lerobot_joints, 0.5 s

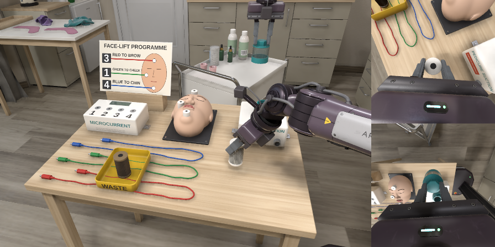R joints 110 9 -137 72 -53 31 -150, 588 -113 274, 0 0 -100, -82 -58 0, 31. L joints -19 27 -16 109 -3 -54 -145, 443 229 92, 53 2 -84, 4 -100 0, 38. Torso joints 917. Base. Camera 126 734 551, 59 -59 -55, -72 -69 -4
{"right_j1.pos": 110.0, "right_j2.pos": 8.9, "right_j3.pos": -137.3, "right_j4.pos": 72.0, "right_j5.pos": -52.7, "right_j6.pos": 31.4, "right_j7.pos": -150.0, "right_grip.pos": 28, "left_j1.pos": -19.2, "left_j2.pos": 26.9, "left_j3.pos": -15.7, "left_j4.pos": 109.5, "left_j5.pos": -3.4, "left_j6.pos": -53.7, "left_j7.pos": -144.6, "left_grip.pos": 35, "t1.pos": 916.9, "forward.pos": 0.0, "left.pos": 0.0, "turn_left.pos": 0.0}

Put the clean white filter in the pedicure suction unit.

{"right_j1.pos": 110.1, "right_j2.pos": 8.9, "right_j3.pos": -137.3, "right_j4.pos": 72.0, "right_j5.pos": -52.8, "right_j6.pos": 31.4, "right_j7.pos": -150.0, "right_grip.pos": 0, "left_j1.pos": -14.0, "left_j2.pos": 20.0, "left_j3.pos": -15.5, "left_j4.pos": 120.2, "left_j5.pos": -13.5, "left_j6.pos": -68.7, "left_j7.pos": -147.3, "left_grip.pos": 26, "t1.pos": 916.4, "forward.pos": 0.0, "left.pos": -0.1, "turn_left.pos": 0.0}
